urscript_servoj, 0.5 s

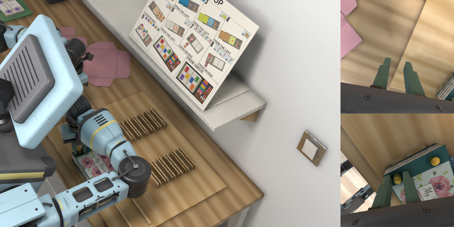R joints 118 6 -87 106 -93 94 25, 387 54 62, 0 1 -100, 96 -27 0, 21. L joints 124 55 -84 112 94 -97 -115, 479 265 111, 0 1 -100, 13 -99 -1, 26. Torso joints 339. Base. Camera -64 -922 1380, 45 53 -72, 82 -57 10
servoj([2.0600, 0.0980, -1.5127, 1.8424, -1.6222, 1.6324, 0.4414]) # right
rq_move(205) # right
servoj([2.1559, 0.9539, -1.4635, 1.9617, 1.6340, -1.6923, -2.0028]) # left
rq_move(195) # left
set_torso([0.339])
set_base([0.000, 0.000, 0.0000])

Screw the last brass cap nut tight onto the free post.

servoj([2.0702, 0.0993, -1.5222, 1.8428, -1.6153, 1.6215, -0.6513]) # right
rq_move(204) # right
